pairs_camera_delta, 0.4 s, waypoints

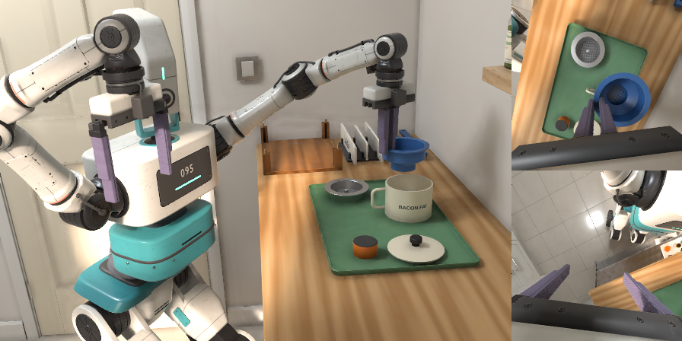R -208 18 971, 7 93 36, 54 -34 77, 128. L 338 -56 1385, 5 93 36, 88 -21 42, 12. Base. Camera 658, -7 -93 -36

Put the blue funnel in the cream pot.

R: position x=+0 y=+0 z=+0 rotation rx=+0.1 ry=+0.0 rz=+0.0 | L: position x=+5 y=+27 z=-24 rotation rx=+0.1 ry=+4.4 rz=+0.8 grip=-12 | base forward=+0 left=+0 turn_left=+0.0
